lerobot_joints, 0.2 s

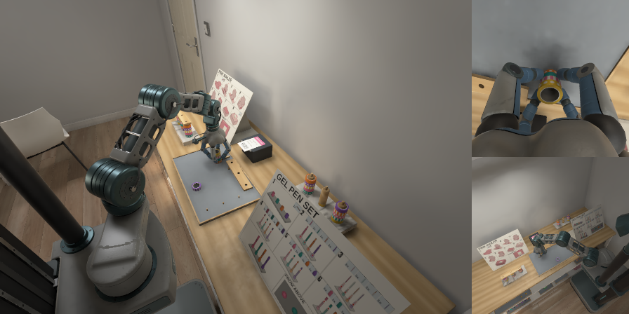R joints -74 37 52 74 0 53 -21, 495 446 42, 1 0 -100, 54 84 1, 40, tips 0 -30 156, 29 0 157, 0 29 157, -30 0 157. Torso joints 581. Base. Camera 218 -404 757, 31 71 -64, 89 -44 -5
{"j1.pos": -73.8, "j2.pos": 37.5, "j3.pos": 52.1, "j4.pos": 74.5, "j5.pos": -0.1, "j6.pos": 53.0, "j7.pos": -21.1, "grip.pos": 25, "thumb_x.pos": 0.0, "thumb_y.pos": -29.9, "thumb_z.pos": 156.5, "index_x.pos": 29.2, "index_y.pos": 0.0, "index_z.pos": 156.7, "middle_x.pos": 0.0, "middle_y.pos": 29.4, "middle_z.pos": 156.9, "ring_x.pos": -29.9, "ring_y.pos": 0.0, "ring_z.pos": 156.6, "t1.pos": 580.8, "forward.pos": 0.0, "left.pos": 0.0, "turn_left.pos": 0.0}

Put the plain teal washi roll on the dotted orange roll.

{"j1.pos": -73.9, "j2.pos": 37.6, "j3.pos": 52.0, "j4.pos": 74.7, "j5.pos": 0.0, "j6.pos": 52.9, "j7.pos": -21.2, "grip.pos": 33, "thumb_x.pos": 0.0, "thumb_y.pos": -36.0, "thumb_z.pos": 157.0, "index_x.pos": 35.7, "index_y.pos": 0.0, "index_z.pos": 156.7, "middle_x.pos": 0.0, "middle_y.pos": 35.9, "middle_z.pos": 156.9, "ring_x.pos": -36.0, "ring_y.pos": 0.0, "ring_z.pos": 157.1, "t1.pos": 580.9, "forward.pos": 0.0, "left.pos": 0.0, "turn_left.pos": 0.0}
